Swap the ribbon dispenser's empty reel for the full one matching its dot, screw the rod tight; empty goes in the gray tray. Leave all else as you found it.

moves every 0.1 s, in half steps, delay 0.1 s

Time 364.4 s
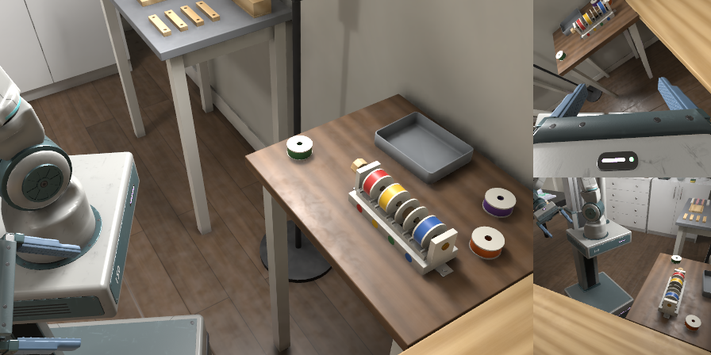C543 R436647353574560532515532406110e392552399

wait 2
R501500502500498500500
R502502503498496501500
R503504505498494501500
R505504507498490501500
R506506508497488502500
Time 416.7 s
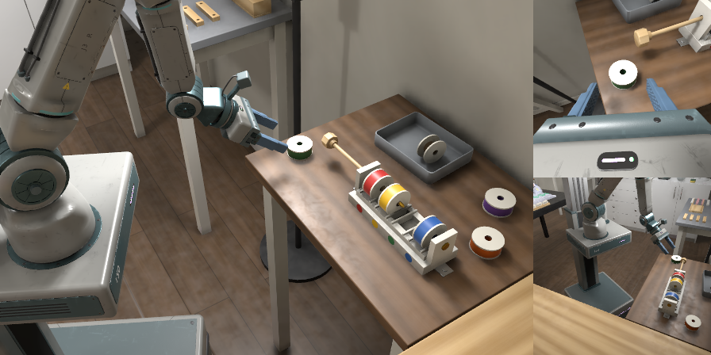C543 R501690483576562519524500403073e447570448

R527526503
R533532506
R537532508
R535528507
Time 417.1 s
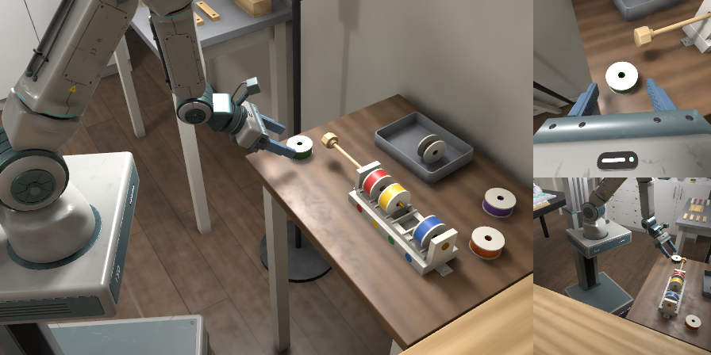C543 R506695484576562519524500403073e453575450

R526522506
R520516503
R511508502
hold
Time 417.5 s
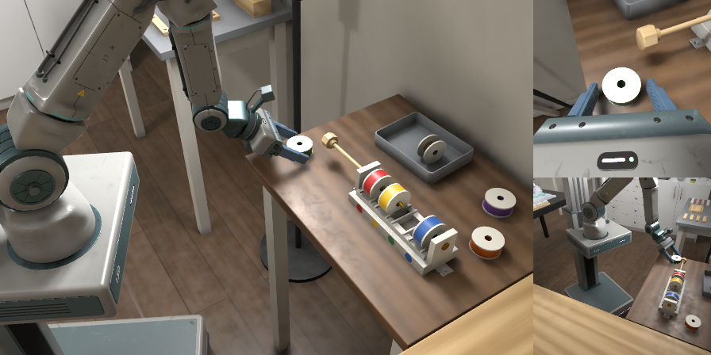C543 R512700486576562519524500403073e458580451

hold
R500500500502500499492
R500500500
R500500500500500500492
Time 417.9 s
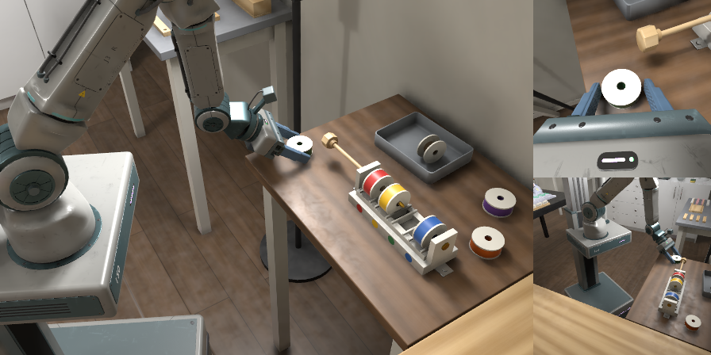C543 R513701486577561519524500403065e459580451

hold
R500500500500500500492
hold
R499500498500500500492
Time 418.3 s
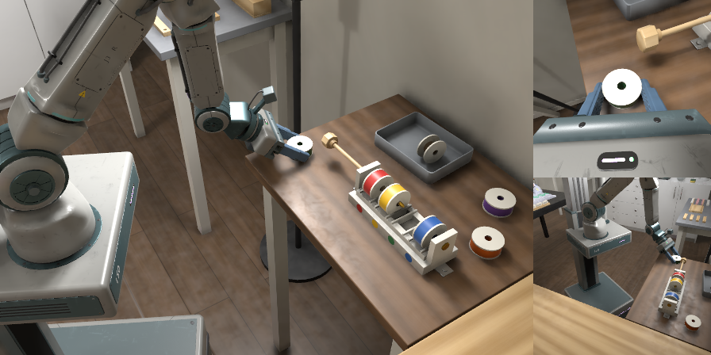C543 R513701486577561519524500403054e459580451

hold
R500500500
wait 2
R500486500
R500468500
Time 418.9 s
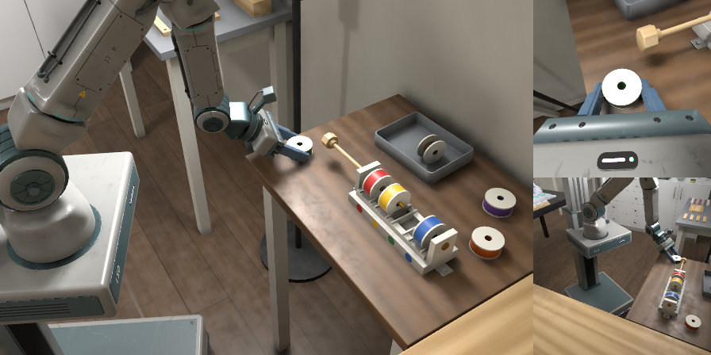C543 R513700486577561519524500403054e458579451

R500442500
R500424497
R508412490506504505500
R517412479512510511500
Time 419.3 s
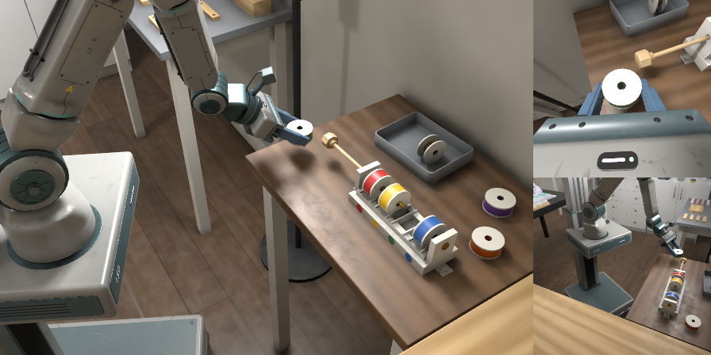C543 R513687485576562520524501403054e451572447

R533422457524520520500
R548438439534528527500
R559452424541536535500
R563464416542540539500
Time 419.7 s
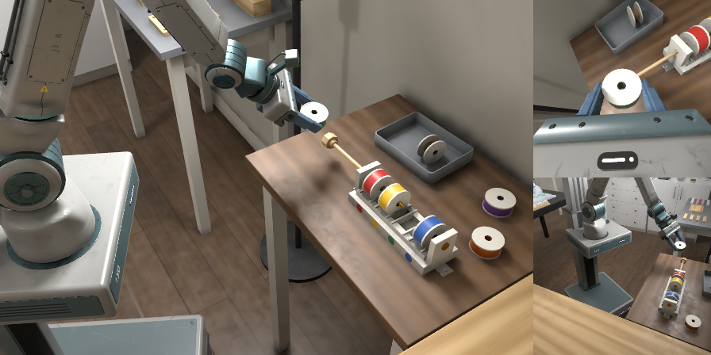C543 R521672475569570521506523403054e439561433

R562474418540540543500
R560480421537538545500e508508519
R559482424534536552500e534520525
R560488414531536561500e565536513
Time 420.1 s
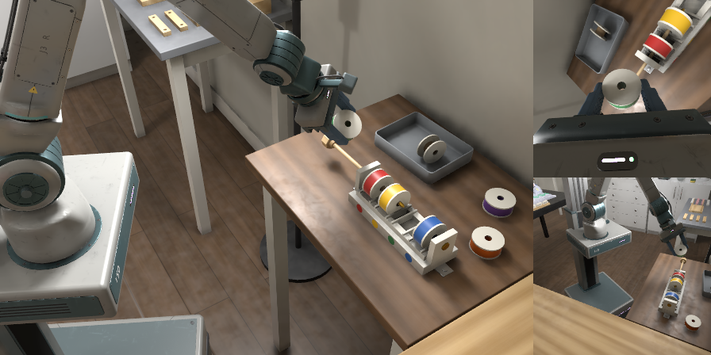C543 R535666458550583526467546417054e439560429

R562492410527532566500
R560498411522530570500
R555500418515526567500
R550502426511522561500
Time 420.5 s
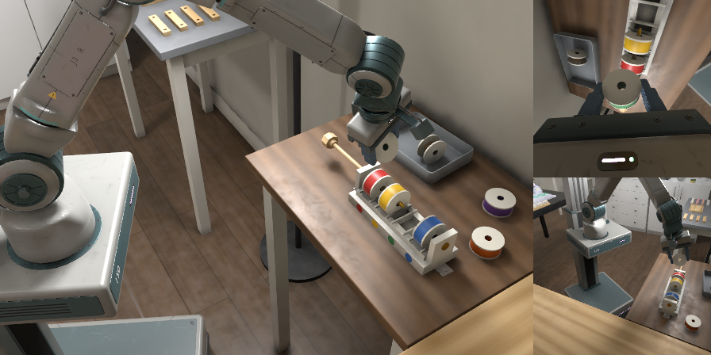C543 R548664440513593535429533438054e457571430

R545512432506518554500
R540536442503516547500
R528556460500512534500
R513568481500508517500
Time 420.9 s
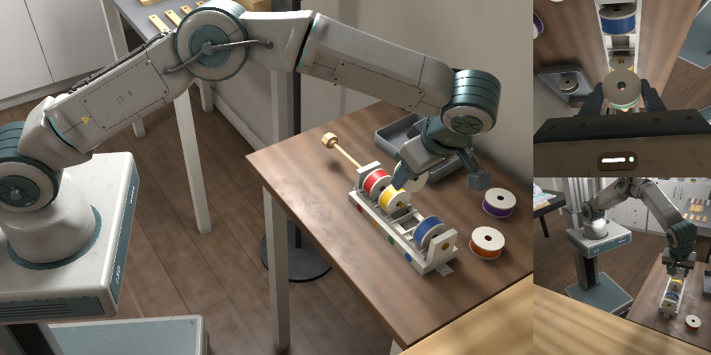C543 R557670425482591538414504449054e481597421

R504562495
R500548500500500500500
R501532502
hold
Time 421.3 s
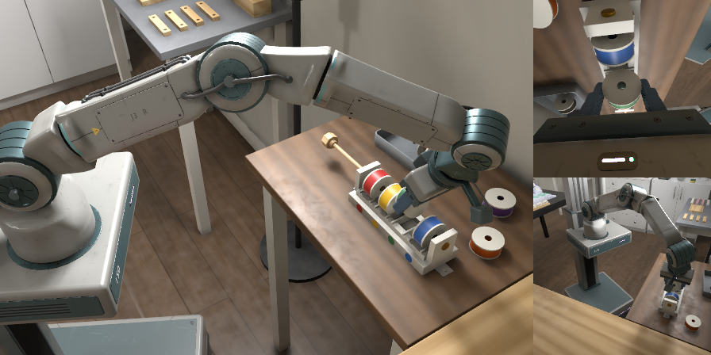C543 R558682424479590538413500451054e487608419

hold
hold
R500500500
R500504500
R501510502
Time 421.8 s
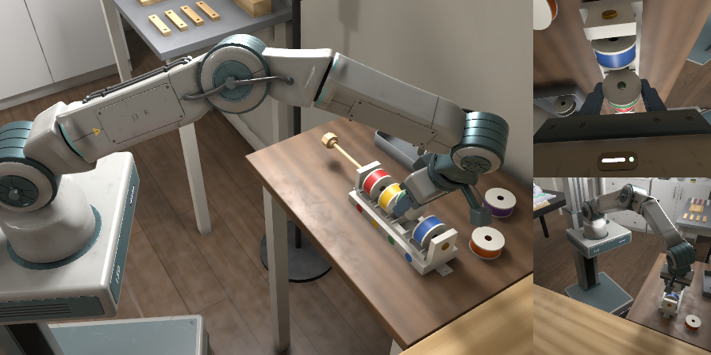C543 R559683424479590538413500451054e487609419

R502516503501500502500
R503520505
R502520506
R500514507
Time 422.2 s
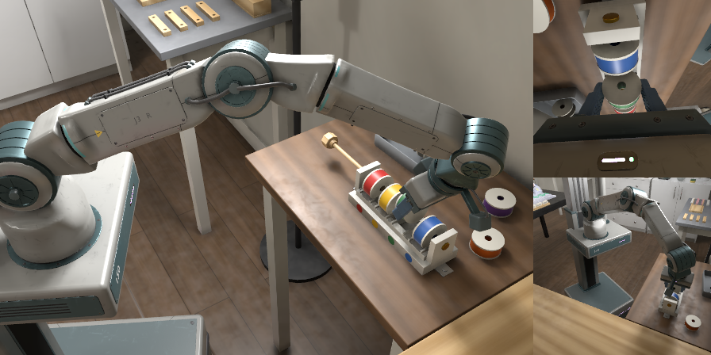C543 R559686425478590538413500451054e488612419

R497510507
R496510505
R497510502504500502500
R500510500515500507500
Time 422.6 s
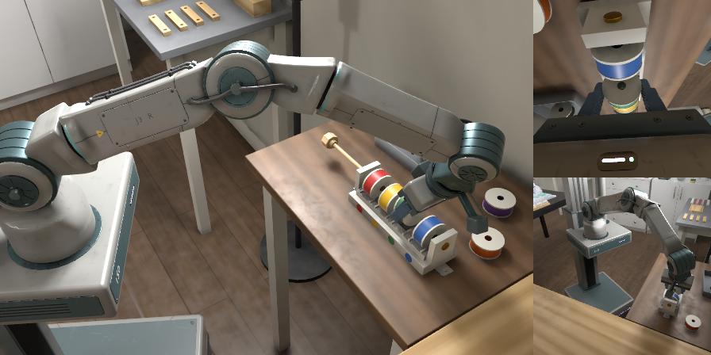C543 R559689426478590538413500450054e488612420

R503512498524500513500
R503514498526500516500
R500510497521500512500
hold
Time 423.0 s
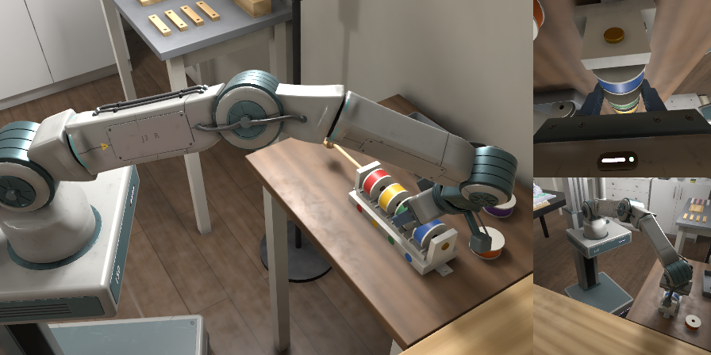C543 R559691425471582550413500450054e492623412

hold
hold
R500502500500500500512
hold
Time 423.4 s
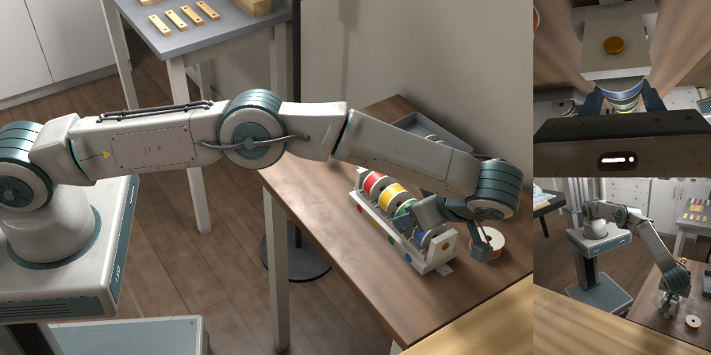C543 R559691425469579554413500450054e493627410

hold
hold
hold
hold
R500486500
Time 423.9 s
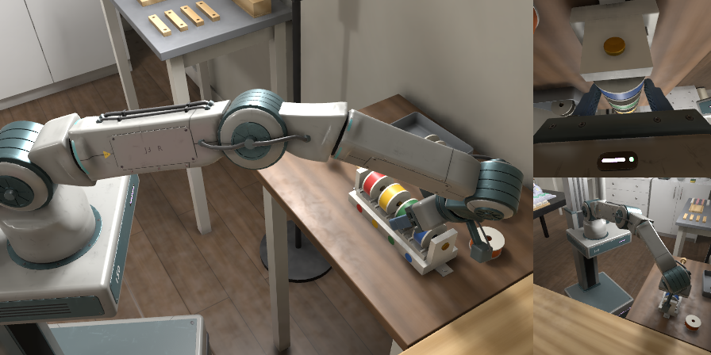C543 R559691425469579554413500450066e493627410

R500468500
R501442502500500497500
R499424506503502493492
R495430518507504483500e469404512
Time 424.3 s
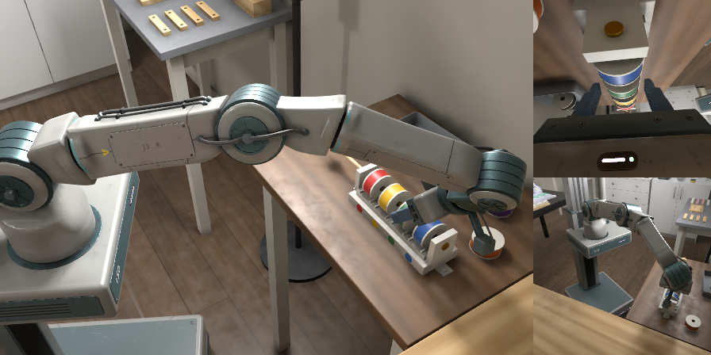C543 R559685425470579554413501450066e492623410

R490446531511506470500e454378518
R488456538512510465492
R485466545510518459500
R482478554509528457500
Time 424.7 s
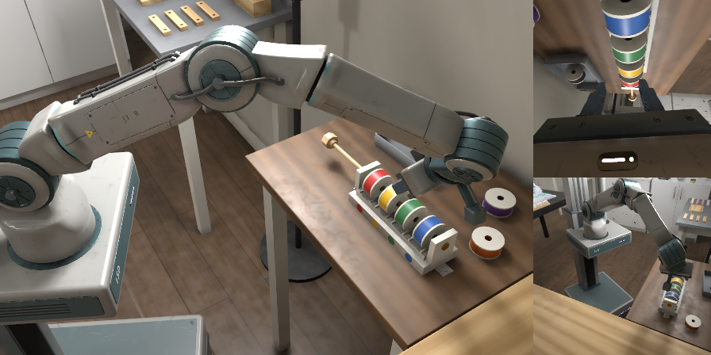C543 R558672431488579560413521455050e483600413

R476484560507534458500
R472488568492542457500
R466488577475548454500e385404576
R458490579460544457497e386424588
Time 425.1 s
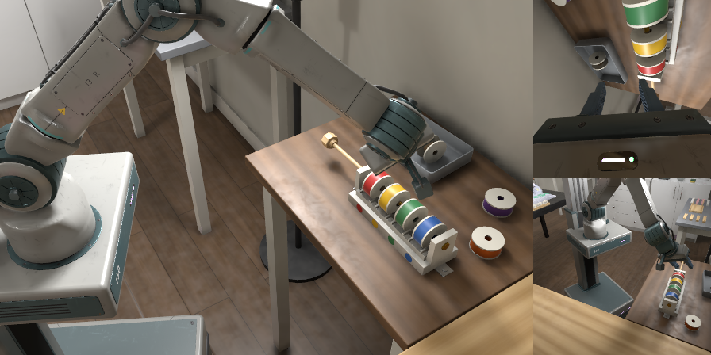C543 R554668444528575560416550478050e464576420

R457498571446534462500e404450579
R458504566437524466500
R456506570428520470500
R454506574422520472500
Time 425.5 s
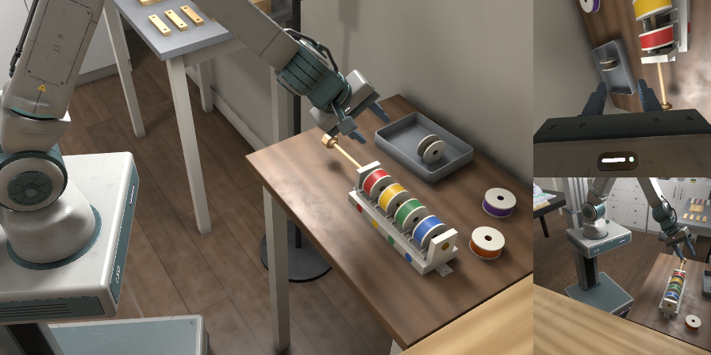C543 R544667460562576521428566477047e443564436

R451510576419524481500
R450514574418530494500
R447526571422534511500
R447540567429532521500
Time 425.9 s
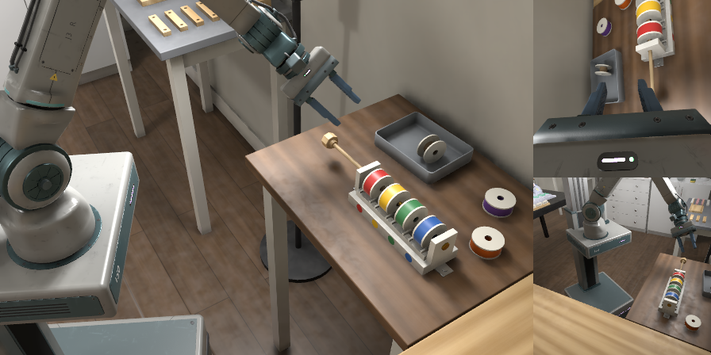C543 R533669475570564467430553453047e439571458

R459560553446524521500
R473570538467514516500
R486560522486506508500
R494540509
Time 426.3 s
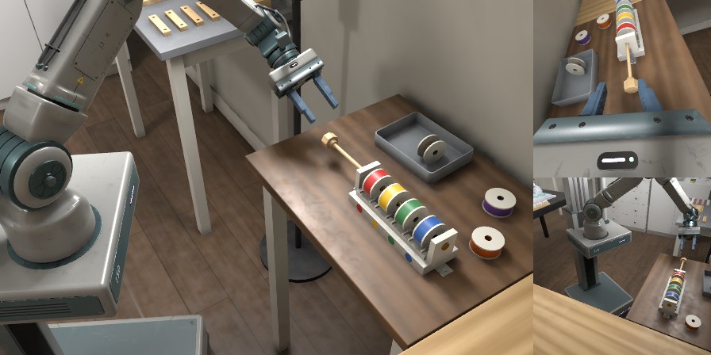C543 R523680487553552433416522451047e446592478

R500518503
hold
hold
R500502497
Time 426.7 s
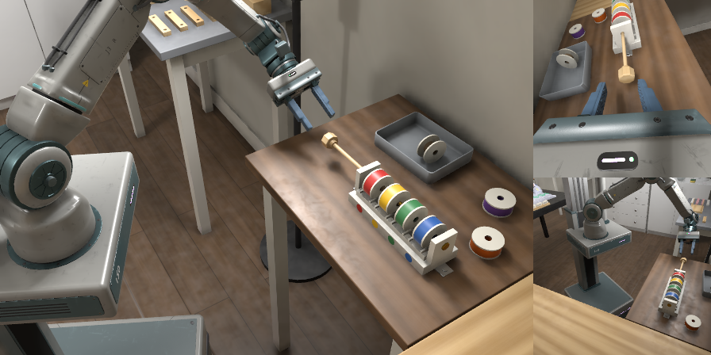C543 R522685488552551432415521451047e447596481

R504508488
R507516475
R515524465
R518528463
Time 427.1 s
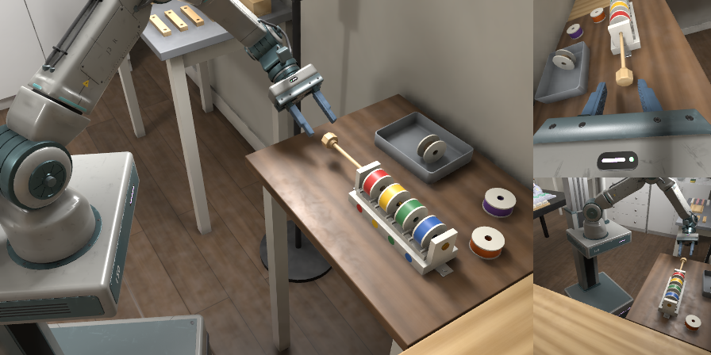C543 R524688483552551432415521451047e449596480

R517524466
R514518475
R510508486
hold
